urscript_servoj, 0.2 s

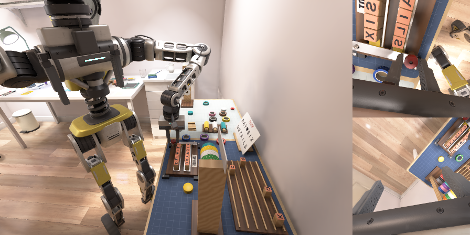R joints 123 34 -95 102 -60 98 -112, 387 -115 410, 0 0 -100, 0 100 0, 110. L joints 82 47 -117 124 65 -67 -146, 311 170 57, 0 0 -100, -76 -65 0, 29. Torso joints 475. Base. Camera 755 -224 526, -63 59 -51, 71 70 -5
servoj([2.1506, 0.5961, -1.6553, 1.7724, -1.0504, 1.7113, -1.9478]) # right
rq_move(0) # right
servoj([1.4265, 0.8162, -2.0448, 2.1566, 1.1422, -1.1617, -2.5449]) # left
rq_move(187) # left
set_torso([0.475])
set_base([0.000, 0.000, 0.0000])

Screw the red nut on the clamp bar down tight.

servoj([1.3688, 0.8355, -1.9768, 2.1564, 1.1280, -1.2010, -2.1351]) # left
